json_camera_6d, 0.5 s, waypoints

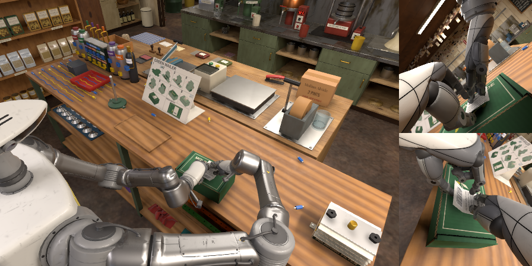R 109 221 1057, 5 81 59, -50 -49 72, 41, tips 30 105 101, 29 155 104, 4 168 107, -18 156 106. L 25 175 1059, 23 22 95, -45 89 -10, 19, tips 14 -25 135, 17 -72 136, 6 -47 80, -11 -43 71. Base. Camera 935, 0 -76 -65
{"right": {"position": [0.109, 0.221, 1.057], "rotation": [-0.864, 0.333, -0.378, -0.501, -0.487, 0.716], "gripper": 0.041, "thumb": [0.030, 0.105, 0.101], "index": [0.029, 0.155, 0.104], "middle": [0.004, 0.168, 0.107], "ring": [-0.018, 0.156, 0.106]}, "left": {"position": [0.025, 0.175, 1.059], "rotation": [0.861, 0.407, -0.305, -0.453, 0.886, -0.096], "gripper": 0.019, "thumb": [0.014, -0.025, 0.135], "index": [0.017, -0.072, 0.136], "middle": [0.006, -0.047, 0.080], "ring": [-0.011, -0.043, 0.071]}, "base": [0.000, 0.000, 0.000]}

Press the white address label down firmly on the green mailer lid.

{"right": {"position": [0.109, 0.232, 1.061], "rotation": [-0.870, 0.316, -0.377, -0.486, -0.433, 0.759], "gripper": 0.026, "thumb": [0.031, 0.104, 0.102], "index": [0.029, 0.155, 0.105], "middle": [0.003, 0.147, 0.127], "ring": [-0.019, 0.156, 0.107]}, "left": {"position": [0.017, 0.183, 1.050], "rotation": [0.854, 0.462, -0.241, -0.518, 0.799, -0.306], "gripper": 0.016, "thumb": [0.015, -0.028, 0.135], "index": [0.016, -0.072, 0.136], "middle": [0.006, -0.047, 0.081], "ring": [-0.011, -0.043, 0.071]}, "base": [0.000, -0.001, 0.000]}
